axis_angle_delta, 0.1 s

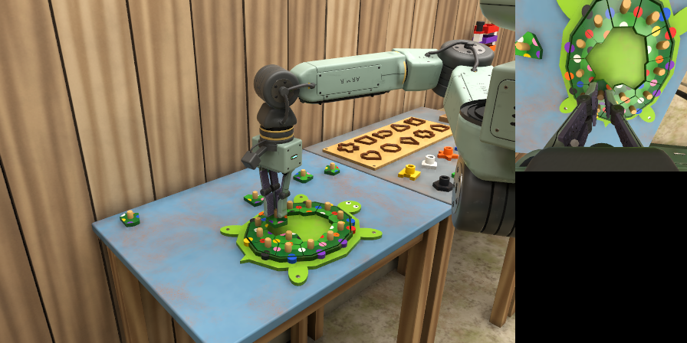R 615 45 67, 0 0 -100, -99 -14 0, 11. Base. Camera 28 551 497, 72 -56 -41, -63 -78 -3

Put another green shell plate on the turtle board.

position: -0.2 -0.2 -1.0; rotation: 0.14 0.33 -0.94 0.8; gripper: 0.8
base: 0.0 0.0 0.0
